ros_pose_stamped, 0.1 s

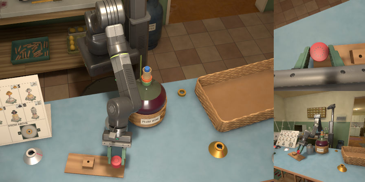R 232 725 103, 27 50 -82, 88 -48 0, 42. Base. Camera 375 1258 1230, -25 -57 -78, -92 39 1
pose: {position: {x: 0.2318, y: 0.7248, z: 0.1027}, orientation: {x: -0.820, y: -0.488, z: -0.259, w: 0.153}}
gripper: {position: 0.0421}
base: {forward: 0.0000, left: 0.0000, turn_left: 0.000}

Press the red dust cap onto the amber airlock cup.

pose: {position: {x: 0.2281, y: 0.7099, z: 0.1550}, orientation: {x: -0.820, y: -0.487, z: -0.258, w: 0.152}}
gripper: {position: 0.0322}
